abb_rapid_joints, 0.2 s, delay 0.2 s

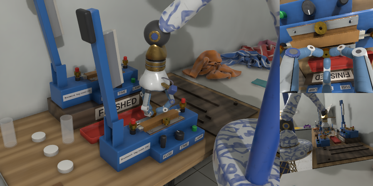R joints -49 21 17 117 -8 43 -15, 232 356 88, 0 0 -100, 6 100 0, 17, tips 0 -17 132, 15 7 133, -13 9 133. Torso joints 469. Base. Camera -540 471 528, 90 -8 -43, -8 -100 3
MoveAbsJ [-49.5,20.9,17.0,117.1,-8.4,43.3,-14.9], vmax, fine, tool0;
g_MoveTo 16.6;
Set_thumb [0.0,-16.6,132.4];
Set_index [14.9,7.0,133.0];
Set_middle [-12.7,9.3,133.4];
Set_torso [469.1];
Set_base [0.0,0.0,0.0];

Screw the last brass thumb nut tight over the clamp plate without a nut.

MoveAbsJ [-52.6,20.6,13.3,117.3,-6.4,42.9,1.6], vmax, fine, tool0;
g_MoveTo 2.0;
Set_thumb [0.0,-12.8,129.5];
Set_index [6.3,4.9,128.5];
Set_middle [-6.3,2.2,127.3];
Set_base [0.0,-0.1,0.0];
